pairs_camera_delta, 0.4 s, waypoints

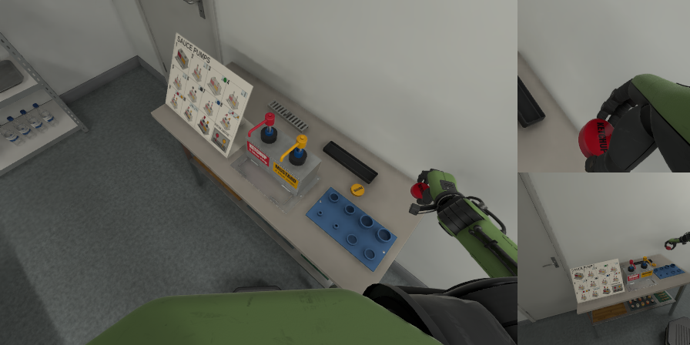R 486 54 738, 18 29 94, 31 -92 22, 47, tips 15 16 125, 24 78 125, 6 78 125, -10 41 64. Base. Camera 878, 0 -50 -87

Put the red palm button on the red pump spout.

position x=-123 y=-77 z=+26 rotation rx=-1.7 ry=-0.5 rz=-3.4 grip=-4 thumb thumb_x=+0 thumb_y=+3 thumb_z=+0 index index_x=+0 index_y=-1 index_z=+0 middle middle_x=+0 middle_y=-1 middle_z=+0 ring ring_x=+0 ring_y=+0 ring_z=-1 | base forward=+0 left=+0 turn_left=+0.0
